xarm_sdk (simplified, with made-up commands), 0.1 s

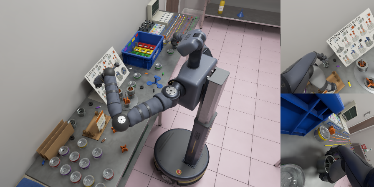R 556 -720 22, -17 -24 -96, 81 -59 1, 56, tips 15 10 125, 24 80 126, 6 81 125, -9 40 59, -21 40 54. L 521 329 311, 1 -10 -99, -100 -10 0, 80, tips 15 1 124, 23 -94 125, 6 -94 126, -10 -40 66, -21 -39 60. Base. Camera -296 944 1305, 43 -52 -74, -80 -60 -4
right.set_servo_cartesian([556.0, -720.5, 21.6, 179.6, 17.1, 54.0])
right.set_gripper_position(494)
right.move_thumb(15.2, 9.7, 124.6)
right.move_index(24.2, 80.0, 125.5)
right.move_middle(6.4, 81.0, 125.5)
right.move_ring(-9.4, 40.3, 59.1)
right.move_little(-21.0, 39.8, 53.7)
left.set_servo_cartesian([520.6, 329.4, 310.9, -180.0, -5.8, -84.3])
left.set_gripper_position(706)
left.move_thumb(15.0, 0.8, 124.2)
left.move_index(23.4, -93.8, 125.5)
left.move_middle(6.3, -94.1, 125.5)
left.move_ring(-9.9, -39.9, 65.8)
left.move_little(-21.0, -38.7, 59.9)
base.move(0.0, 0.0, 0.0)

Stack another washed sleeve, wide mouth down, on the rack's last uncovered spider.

right.set_servo_cartesian([556.1, -720.5, 36.4, 179.6, 17.2, 54.0])
right.set_gripper_position(363)
right.move_thumb(16.8, 43.3, 117.7)
right.move_index(22.6, 63.1, 123.1)
right.move_middle(6.0, 63.7, 121.4)
right.move_ring(-10.5, 41.4, 56.8)
right.move_little(-20.6, 40.0, 52.9)
left.set_servo_cartesian([522.8, 321.2, 310.8, -181.3, -7.1, -82.7])
left.set_gripper_position(708)
left.move_index(23.4, -94.0, 125.4)
left.move_middle(6.2, -94.8, 125.5)
left.move_ring(-9.9, -39.8, 65.8)
left.move_little(-20.8, -38.7, 59.9)
